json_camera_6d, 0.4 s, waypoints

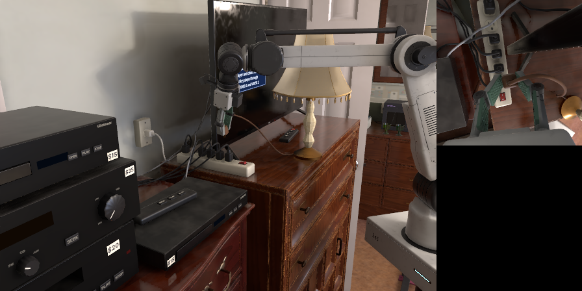R 18 -55 1200, -7 78 62, 48 -52 71, 25. Base. Camera 1693, -2 -95 -30
{"arm": {"position": [0.018, -0.055, 1.200], "rotation": [-0.874, -0.346, 0.341, 0.481, -0.518, 0.707], "gripper": 0.025}, "base": [0.000, 0.000, 0.000]}

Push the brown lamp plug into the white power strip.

{"arm": {"position": [0.003, -0.054, 1.198], "rotation": [-0.838, -0.367, 0.405, 0.543, -0.474, 0.693], "gripper": 0.016}, "base": [0.000, 0.000, 0.000]}
